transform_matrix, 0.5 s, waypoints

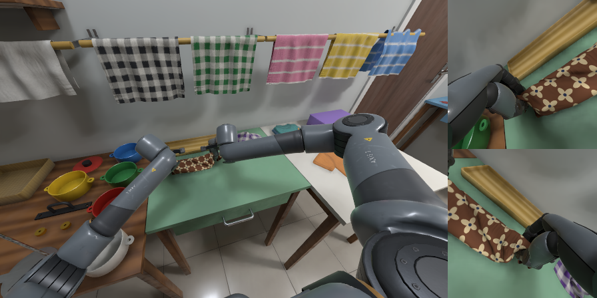R 657 -142 818, 1 1 -100, 100 5 1, 0, tips 17 42 122, 25 58 124, 6 55 124, -14 43 56. L 660 69 824, 2 0 -100, -100 -3 -2, 0, tips 18 -44 121, 24 -57 125, 6 -52 123, -14 -43 57. Base. Head -17 40. Camera 132 -25 1319, 73 -23 -64, -30 -95 0
right matrix: -0.050 0.999 0.012 0.657 0.999 0.050 0.014 -0.142 0.013 0.012 -1.000 0.818; gripper: 0.000; thumb: 0.017 0.042 0.122; index: 0.025 0.058 0.124; middle: 0.006 0.055 0.124; ring: -0.014 0.043 0.056
left matrix: 0.026 -0.999 0.024 0.660 -1.000 -0.026 -0.002 0.069 0.003 -0.024 -1.000 0.824; gripper: 0.000; thumb: 0.018 -0.044 0.121; index: 0.024 -0.057 0.125; middle: 0.006 -0.052 0.123; ring: -0.014 -0.043 0.057
base: 0.000 0.000 0.000
head: -0.302 0.699

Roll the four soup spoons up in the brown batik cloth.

right matrix: -0.053 0.999 0.013 0.661 0.999 0.052 0.013 -0.144 0.012 0.014 -1.000 0.828; thumb: 0.019 0.061 0.113; index: 0.024 0.045 0.119; middle: 0.006 0.045 0.118; ring: -0.013 0.043 0.056
left matrix: 0.026 -0.999 0.024 0.662 -1.000 -0.026 -0.002 0.070 0.002 -0.024 -1.000 0.836; thumb: 0.020 -0.061 0.113; index: 0.023 -0.044 0.119; middle: 0.006 -0.044 0.119; ring: -0.013 -0.043 0.057
